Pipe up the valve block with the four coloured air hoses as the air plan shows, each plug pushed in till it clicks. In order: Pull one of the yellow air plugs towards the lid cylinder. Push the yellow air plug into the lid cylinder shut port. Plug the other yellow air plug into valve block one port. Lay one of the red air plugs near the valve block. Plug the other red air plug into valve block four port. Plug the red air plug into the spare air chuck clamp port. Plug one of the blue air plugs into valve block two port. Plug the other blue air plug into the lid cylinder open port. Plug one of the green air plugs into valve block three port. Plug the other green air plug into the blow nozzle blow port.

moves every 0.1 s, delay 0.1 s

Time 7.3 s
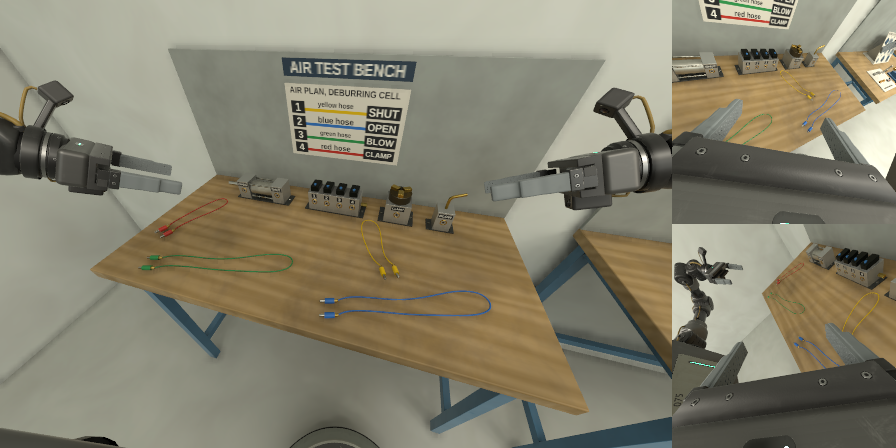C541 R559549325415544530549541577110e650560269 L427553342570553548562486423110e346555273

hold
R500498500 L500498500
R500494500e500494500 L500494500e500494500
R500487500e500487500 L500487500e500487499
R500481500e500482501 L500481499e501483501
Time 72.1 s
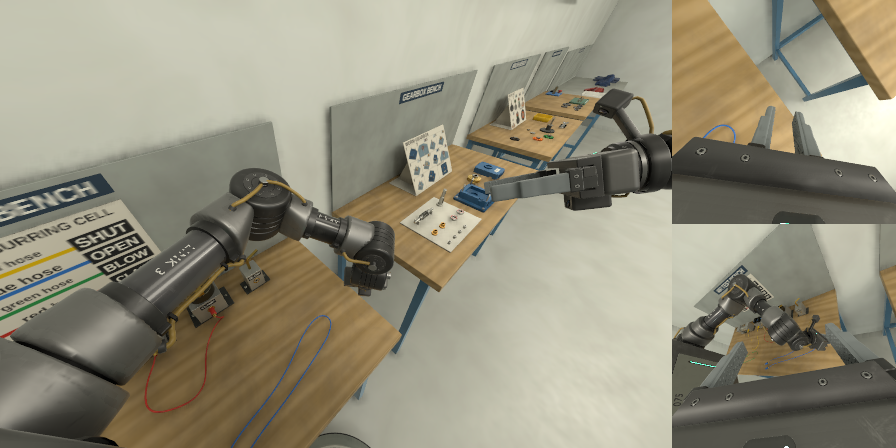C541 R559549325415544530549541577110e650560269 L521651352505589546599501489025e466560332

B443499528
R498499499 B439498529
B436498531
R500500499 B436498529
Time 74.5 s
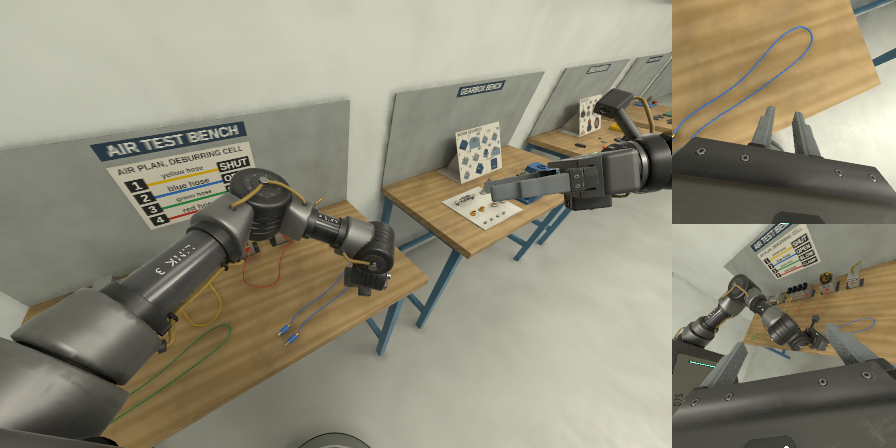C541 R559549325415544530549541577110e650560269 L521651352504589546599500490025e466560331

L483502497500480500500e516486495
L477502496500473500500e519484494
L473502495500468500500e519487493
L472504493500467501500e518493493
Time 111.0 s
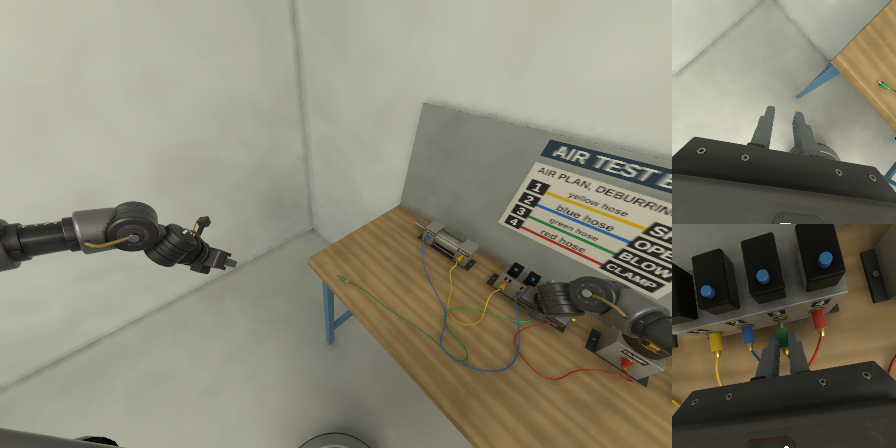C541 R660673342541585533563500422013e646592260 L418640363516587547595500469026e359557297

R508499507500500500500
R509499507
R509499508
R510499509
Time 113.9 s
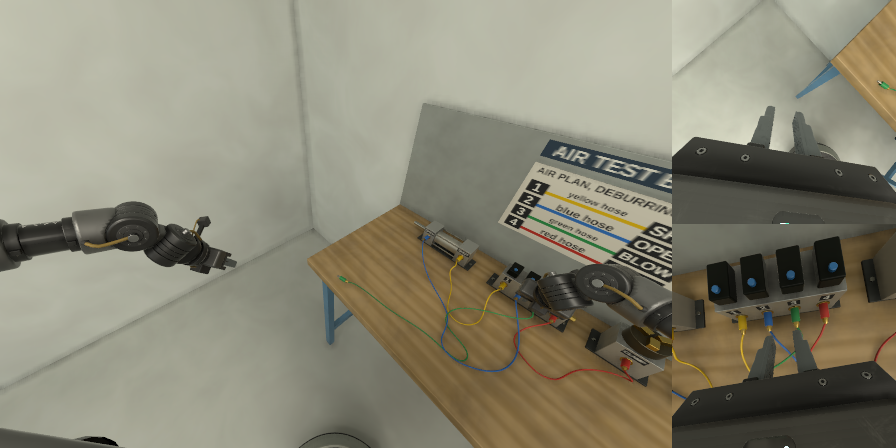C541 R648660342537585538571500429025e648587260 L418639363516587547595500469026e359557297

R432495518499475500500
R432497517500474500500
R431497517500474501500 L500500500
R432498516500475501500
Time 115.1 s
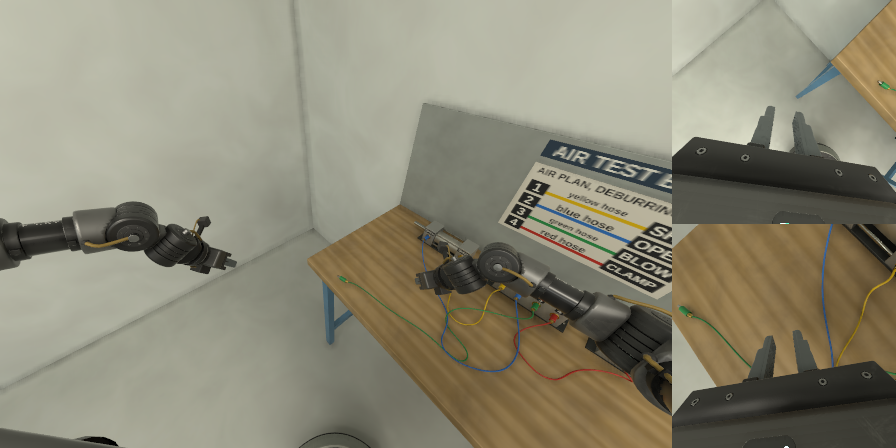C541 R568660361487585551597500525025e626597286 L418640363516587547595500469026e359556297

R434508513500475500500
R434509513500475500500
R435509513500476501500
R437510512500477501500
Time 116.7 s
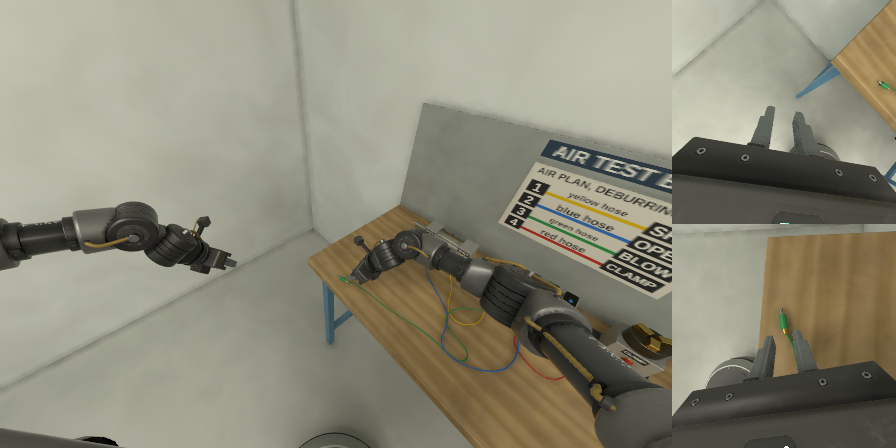C541 R514670373457585531559500581025e586599309 L418640363516587547595500469026e359556297

R484531511500502500500
R488523509
R493514505
hold
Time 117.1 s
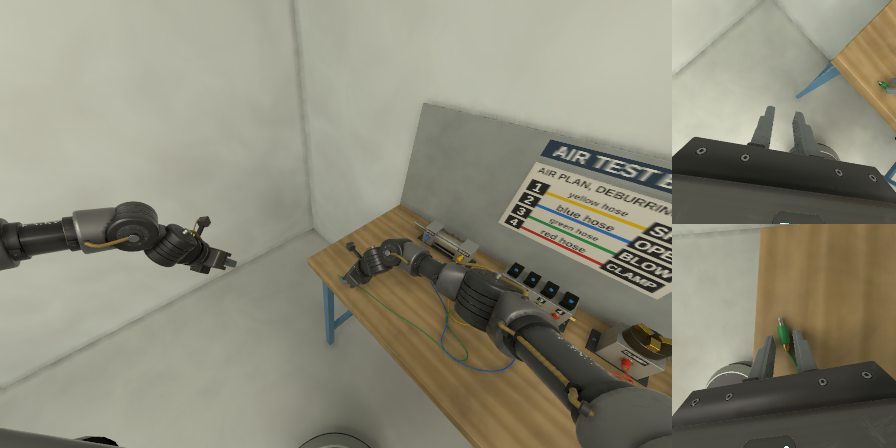C541 R508681377458585531560500580025e574602309 L418640363516587547595500469026e359556297

hold
hold
R500500500500500500475
hold
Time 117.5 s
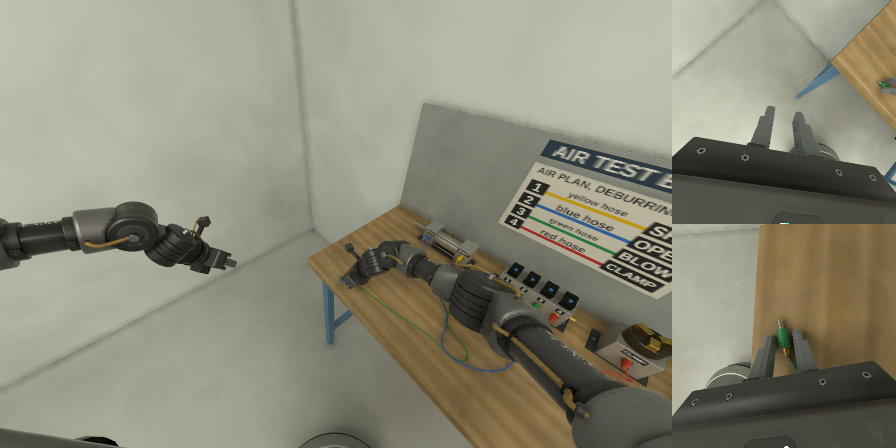C541 R507683378458585532560500580025e572602309 L418640363516587547595500469026e359556297

hold
hold
hold
hold
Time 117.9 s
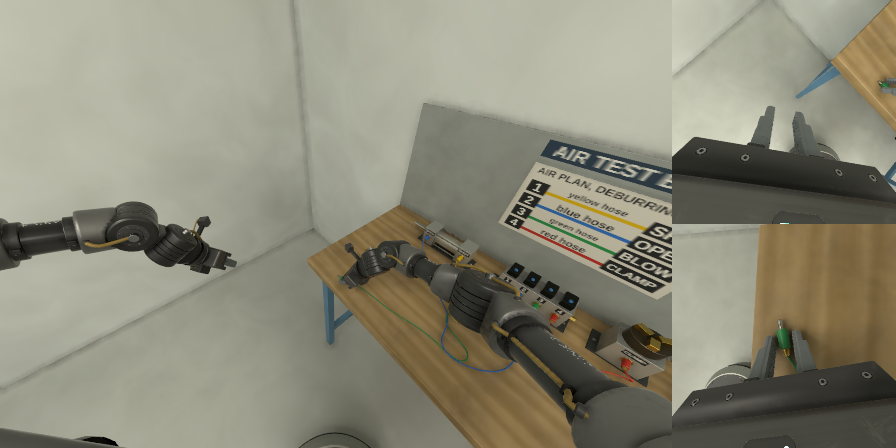C541 R507683378458585532560500580017e572602309 L418640363516587547595500469026e359556297

hold
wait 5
R501500499
hold
hold
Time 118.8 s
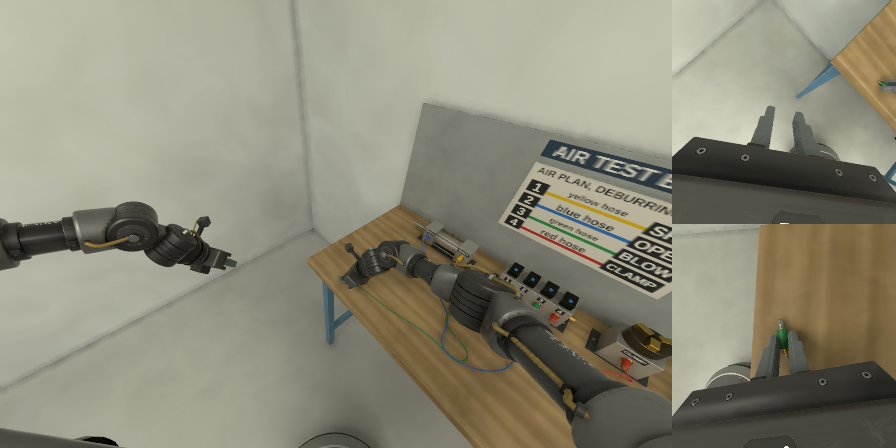C541 R507683378458585532560500580014e572602309 L418640363516587547595500469026e359556297

hold
R502489498
R505477496
R514464491500503501500
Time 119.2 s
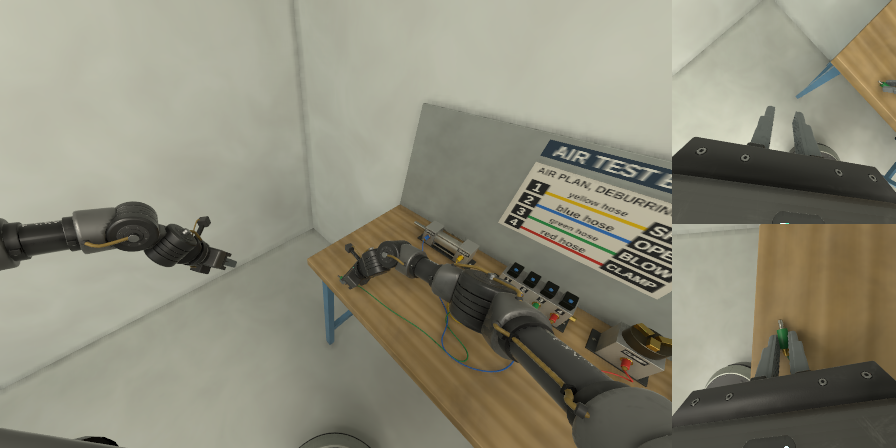C541 R508682377458585532561500580014e573602309 L418640363516587547595500469026e359556297

R526460484500506501500
R542469476500509500500
R553482470500512500500
R558492467500515500500
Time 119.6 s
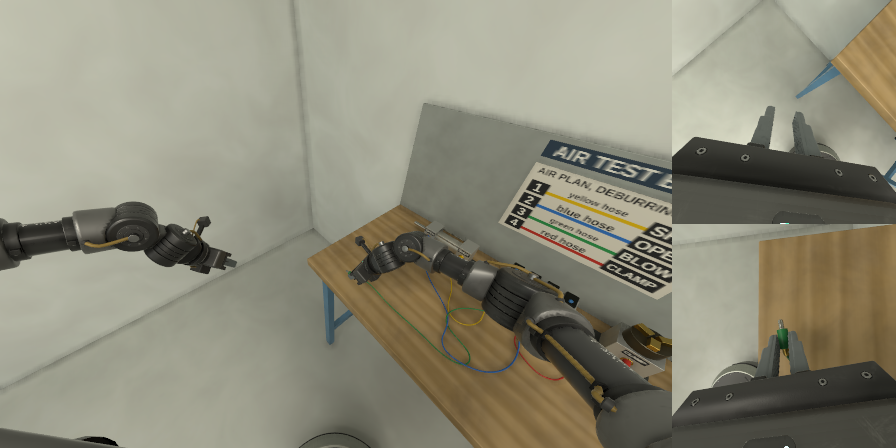C541 R517668371460585535566500575014e591600306 L418640363516587547595500469026e359556297

R559496465499516500500
R560497466499516500500
R560498465499515500500
R560498465500515500500
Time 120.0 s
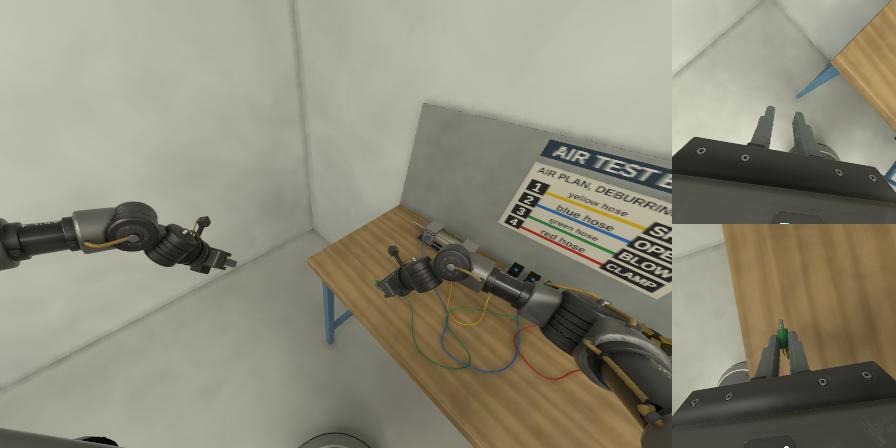C541 R540665358469585543581500559014e614601294 L418640363516587547595500469026e359556297

R560498465500516500500
R560498466500516500500
R559497466499516500500
R558498466499515500500
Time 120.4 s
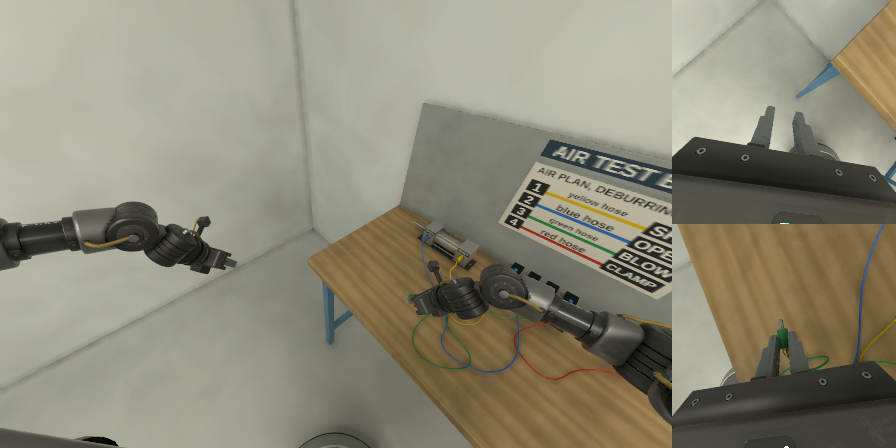C541 R564664344479585549591500540014e632599277 L418640363516587547595500469026e359556297

R559499465500516500500
R560499465500516500500
R560499465500515500500
R560499465500515500500
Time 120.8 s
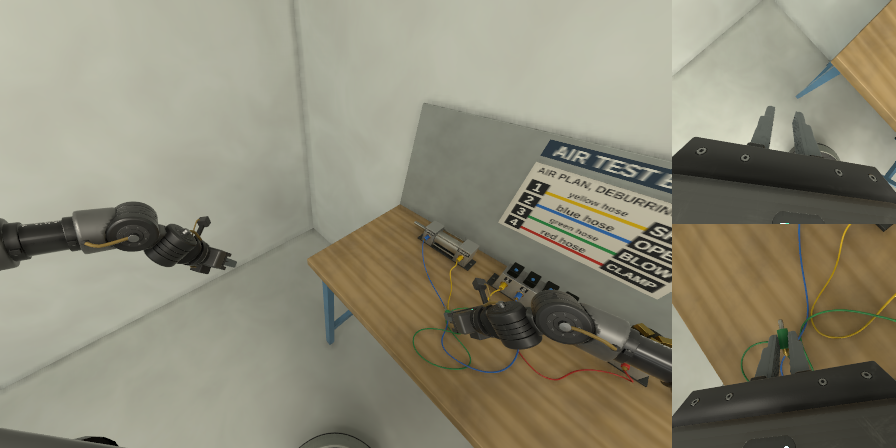C541 R588663330489585552598500519014e647593257 L418640363516587547595500469026e359556297

R559500465500516500500
R559500465500516500500
R559501465500515500500
R560501465500515500500
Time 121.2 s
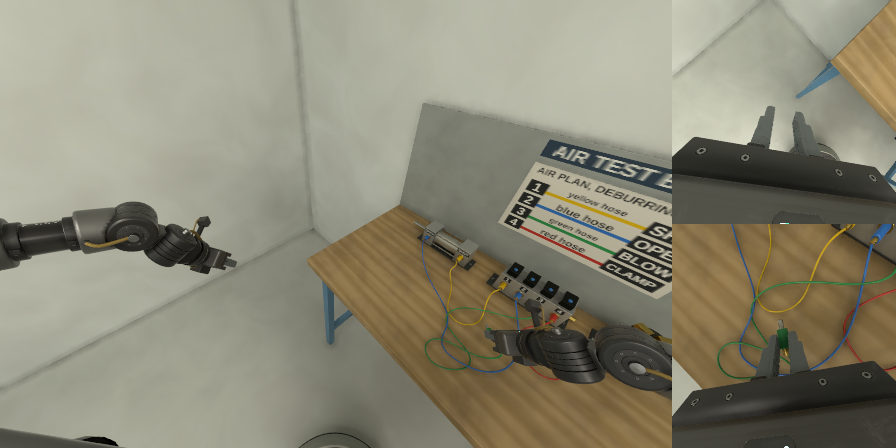C541 R611663316501585553600501498014e656581238 L418640363516587547595500469026e359556297

R560502464500516500500
R561502464500516500500
R559502464500515499500
R560503464500515499500
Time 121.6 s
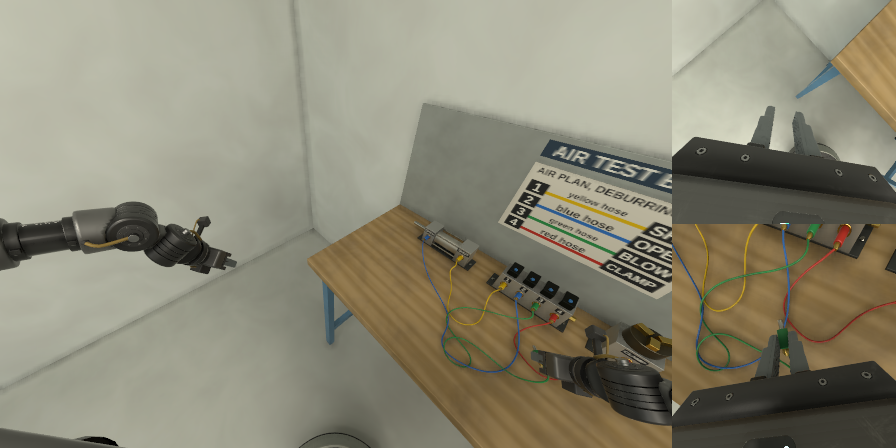C541 R635664302511585551597501477014e659566225 L418640363516587547595500469026e359556297

R559504464500516500500
R559504464500516500500
R558504464500516500500
R559504464500516500500
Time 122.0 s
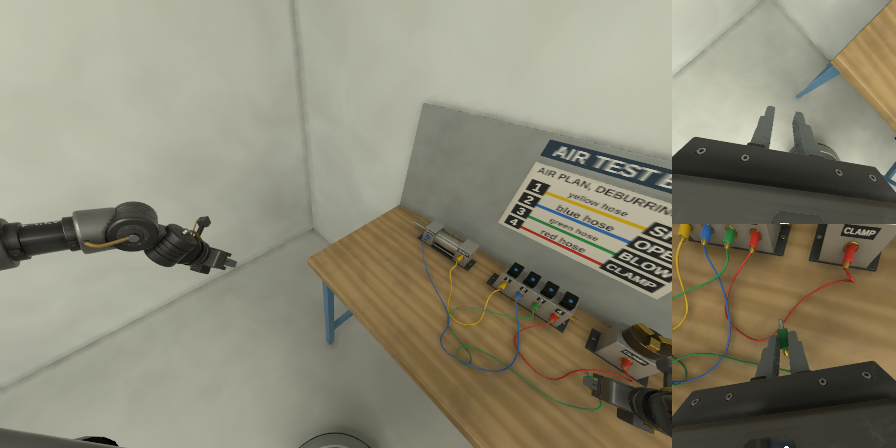C541 R659665288522585547590501456014e660555219 L418640363516587547595500469026e359556297

R559504464500516499500
R559504463500515499500
R559504463500515499500
R559505466500515500500
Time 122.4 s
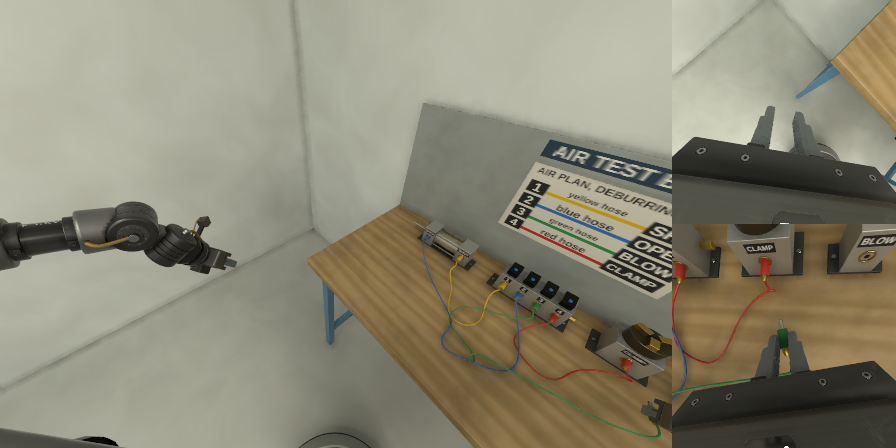C541 R683667273532585542578501438014e659550217 L418640363516587547595500469026e359556297

R558506471500515500500
R553510485499511500500
R546514500499507499500
R534515511
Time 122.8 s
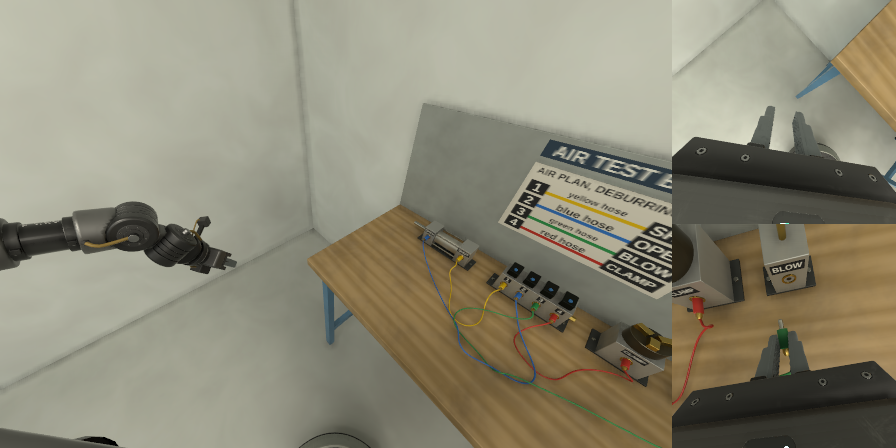C541 R705670262539585535565501424014e659554217 L418640363516587547595500469026e359556297

R522512513
R511506509500501500500
hold
hold
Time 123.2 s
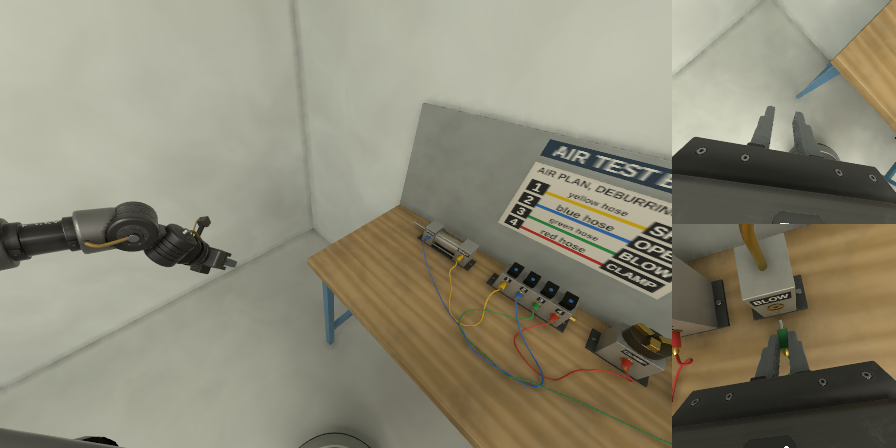C541 R716674266540585533563500422014e659563220 L418640363516587547595500469026e359556297

hold
hold
hold
hold
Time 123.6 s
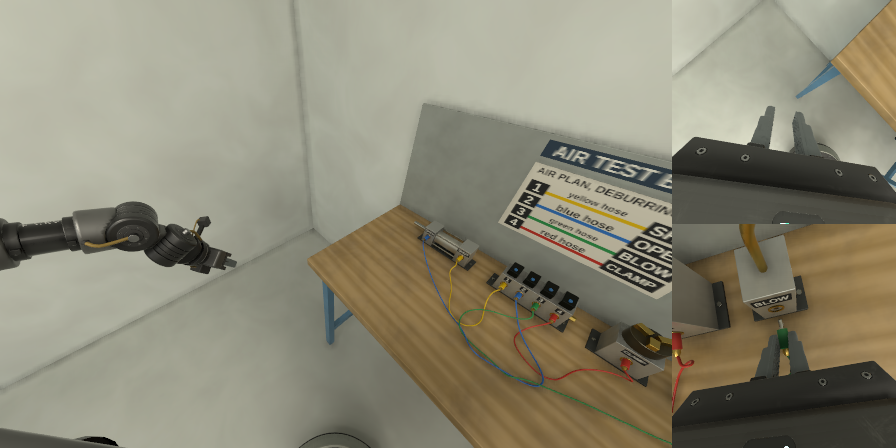C541 R716674266541585533563501422014e659563220 L418640363516587547595500469026e359556297

R500500501
R500500501
hold
hold
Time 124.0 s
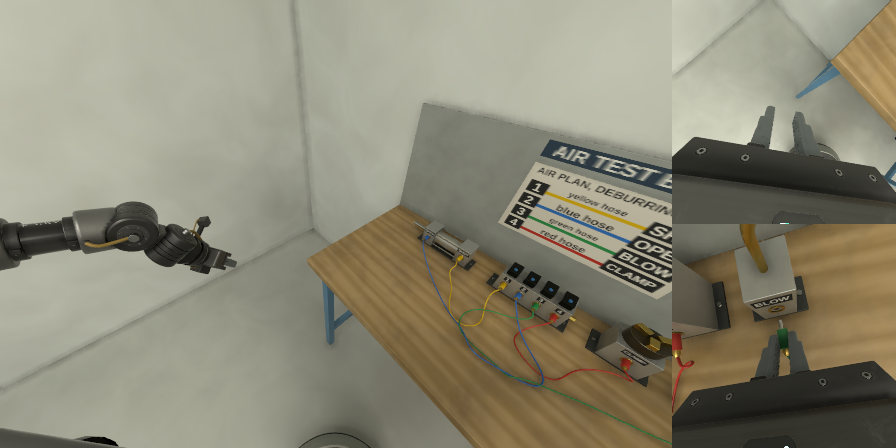C541 R716674267541585533563501422014e659564220 L418640363516587547595500469026e359556297

hold
R503498503
R505496505500499500500
R507496507
R507498507
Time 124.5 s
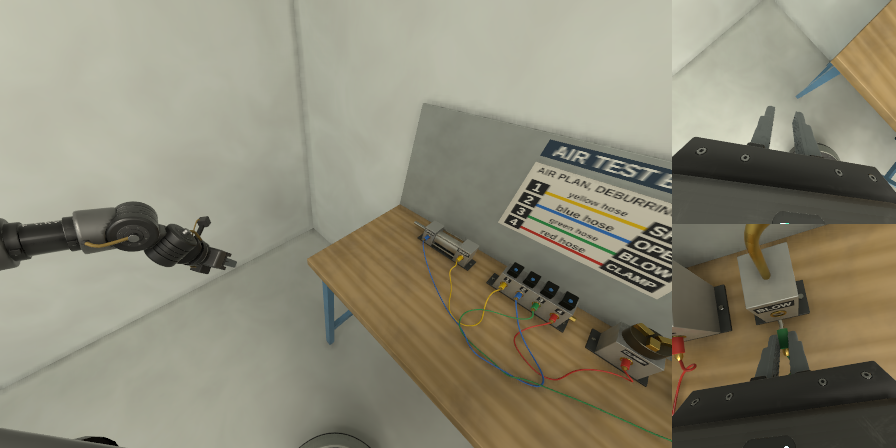C541 R717674268540585534563501422014e659564221 L418640363516587547595500469026e359556297

R507500506
R507500506
R508500507500500499500
R509500508 L500500500
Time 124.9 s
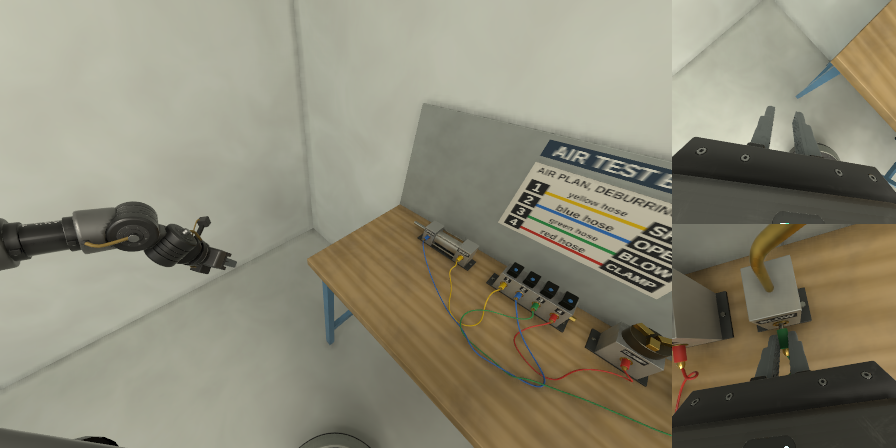C541 R720673270540585533563500423014e659566222 L418640363516587547595500469026e359556297

R509500509
R511500510
hold
R508500507 L501500501
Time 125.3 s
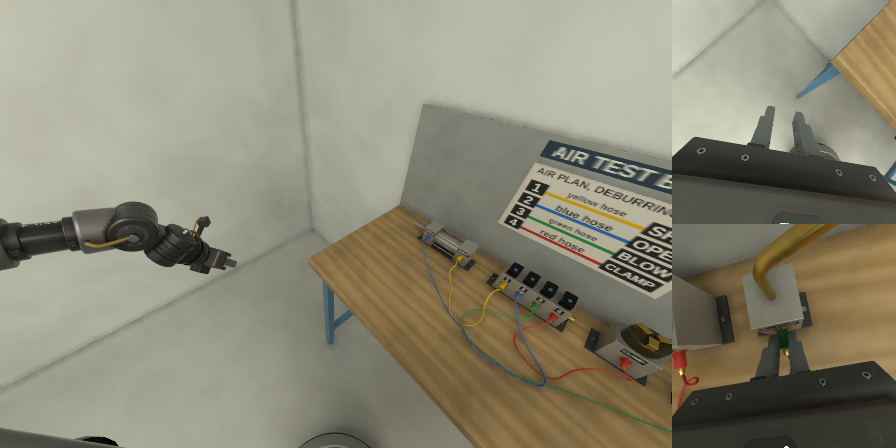C541 R722673272540586532563500423014e660568224 L418640363516587548595500469026e360556298

R507500507
hold
hold
R503500503
R499500500
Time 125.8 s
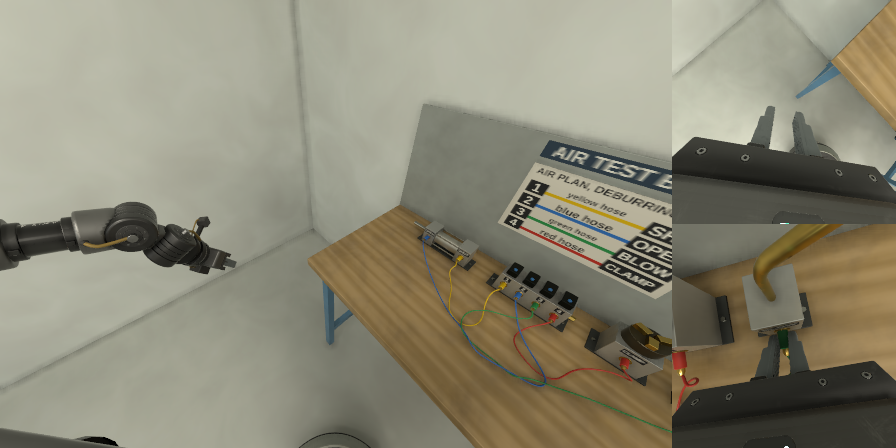C541 R722673272540586532563500423014e660569224 L418640363516587548595500469026e360556298

R498500500
R498500500 L501500501
R498500500
hold
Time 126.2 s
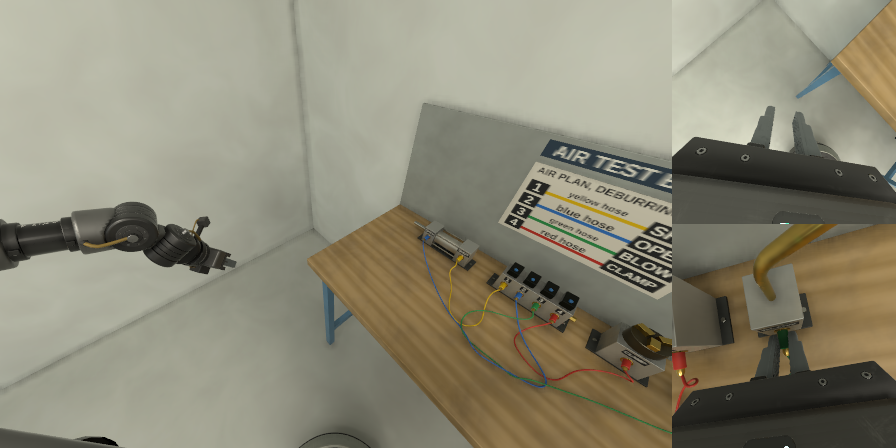C541 R721673271541585533563500422014e659567222 L417639363516587547595500469026e358556297

hold
R499500500500500500512
R499500501
hold
R500500501
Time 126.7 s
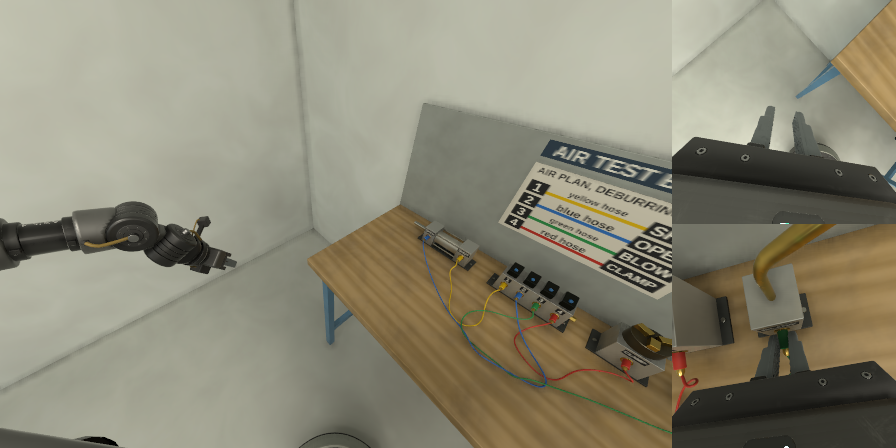C541 R721673271541585533563499422016e659567223 L418639363516587547595500469026e359556297

hold
R500498500
R496490496
R490479491500500500540
R481465484500500500540
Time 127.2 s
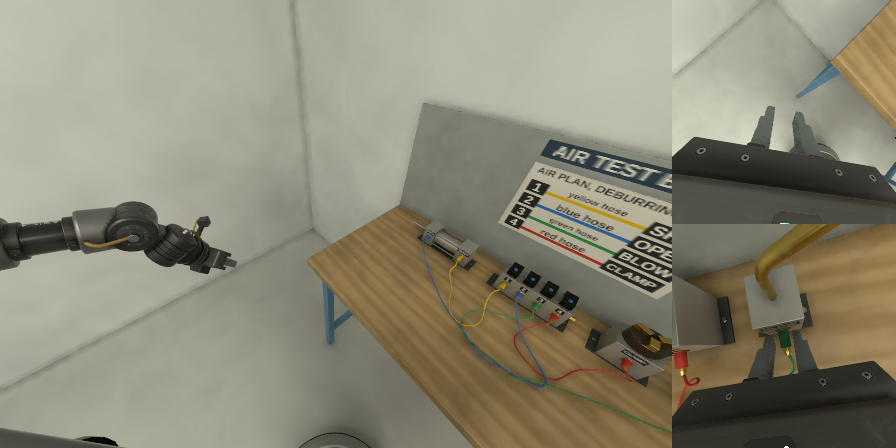C541 R721672271541585533563500422026e659566222 L418639363516587547595500469026e359556297

R474454478500500500540e498443477
R468449473500499500540
R464450471500499501529
R463453470500500501500
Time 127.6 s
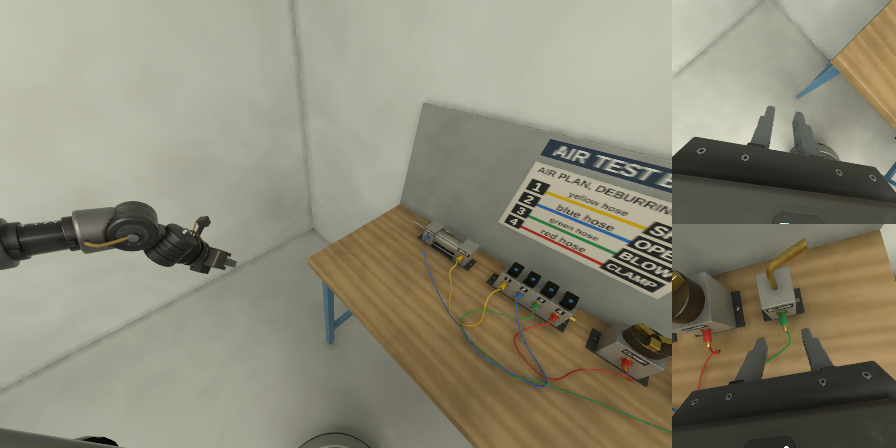C541 R712656263542585533563499422055e658544214 L418639363516587547595500469026e359556297

R465456472
R473467478
R482477485
R491489492
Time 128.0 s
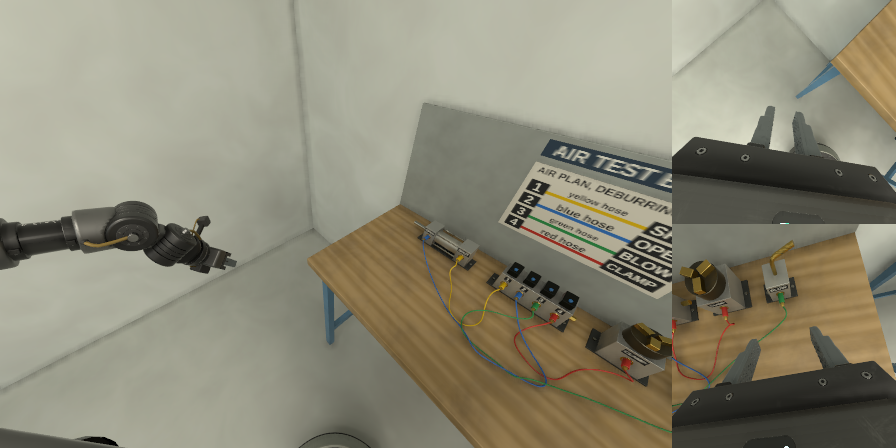C541 R698638252542585533563499422070e652523206 L418639363516587547595500469026e359556297

R497496497
hold
hold
L500500500
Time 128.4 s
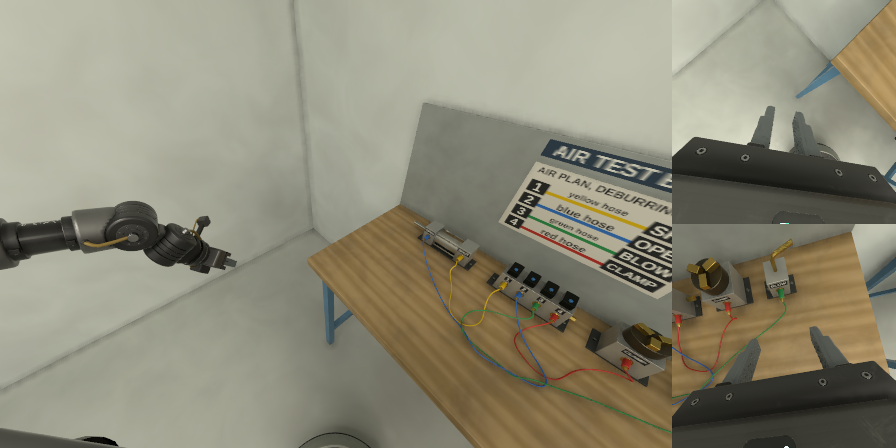C541 R696636250541585533563500422070e650520205 L418639363516587547595500469026e359556297

hold
hold
hold
hold
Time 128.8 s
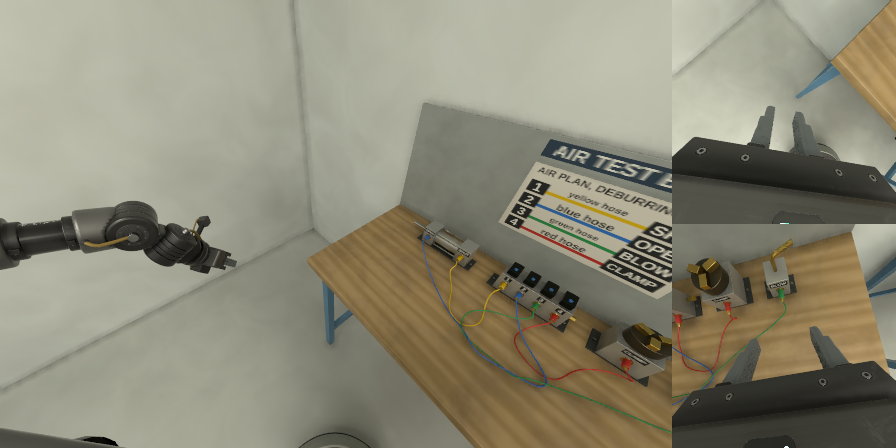C541 R696635250541585533563500422070e650520205 L418639363516587547595500469026e359556297

hold
R500500500
hold
hold
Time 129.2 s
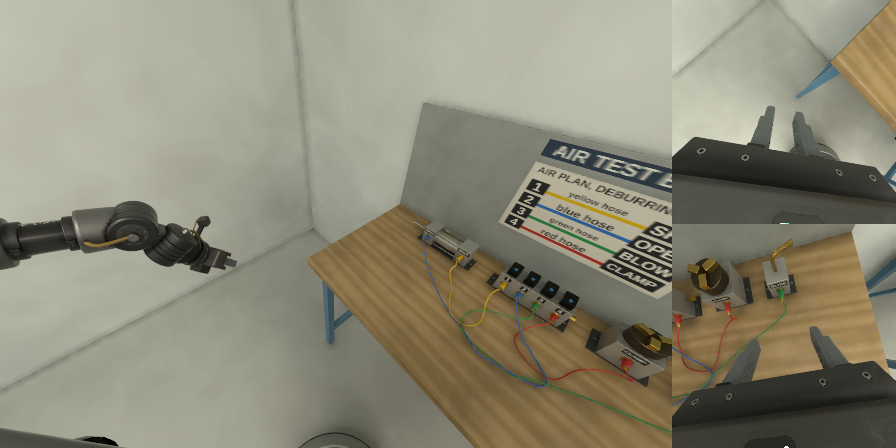C541 R696636250541585533563500422070e650520205 L418639363516587547595500469026e359556297

hold
hold
hold
hold
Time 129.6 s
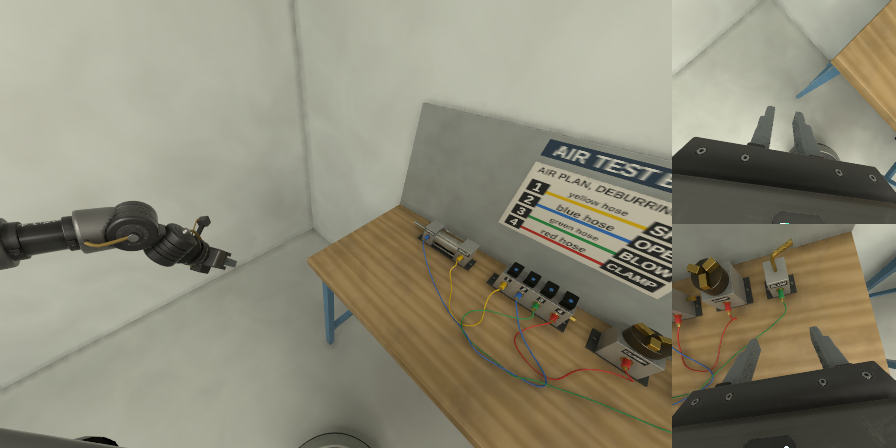C541 R696636250541585533563500422070e650520205 L418639363516587547595500469026e359556297

done
